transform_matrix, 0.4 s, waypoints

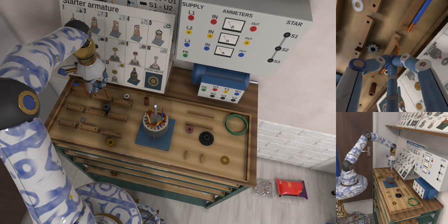R 546 182 102, -1 0 -100, 100 1 -1, 0, tips 0 -12 145, 8 4 144, -3 3 145. Base. Camera 120 -158 797, 48 7 -87, 22 -97 4
matrix: -0.007 1.000 -0.007 0.546 1.000 0.007 0.002 0.182 0.002 -0.007 -1.000 0.102; gripper: 0.000; thumb: 0.000 -0.012 0.145; index: 0.008 0.004 0.144; middle: -0.003 0.003 0.145
base: 0.000 0.000 0.000

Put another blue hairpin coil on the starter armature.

matrix: -0.013 1.000 -0.010 0.546 1.000 0.013 0.002 0.182 0.002 -0.010 -1.000 0.114; thumb: 0.000 0.000 0.140; index: -0.006 -0.003 0.134; middle: 0.011 -0.007 0.134
